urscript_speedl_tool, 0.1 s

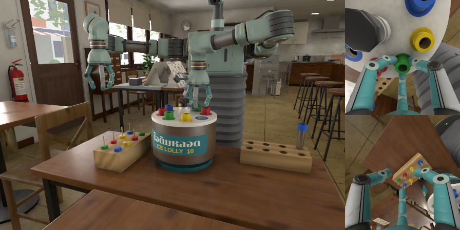R -300 121 954, 0 100 0, 99 0 -11, 56, tips 0 -36 147, 31 18 147, -31 18 147. L 102 204 916, 0 100 0, -69 0 73, 29, tips 0 22 147, 20 -11 147, -19 -12 147. Base. Camera 1129, 0 25 97, 100 1 0

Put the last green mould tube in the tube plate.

speedl(in_tool([0.000, 0.000, 0.000, 0.00, 0.00, 0.00]), a=5) # right
rq_move(154) # right
set_thumb([0.000, 0.000, 0.000]) # right
set_index([0.000, 0.000, 0.000]) # right
set_middle([0.000, 0.000, 0.000]) # right
speedl(in_tool([0.001, 0.000, -0.089, 0.00, 0.00, 0.00]), a=5) # left
rq_move(195) # left
set_thumb([0.000, 0.017, -0.005]) # left
set_index([0.018, -0.016, -0.004]) # left
set_middle([-0.016, -0.008, -0.007]) # left
set_base([0.000, 0.000, 0.00])
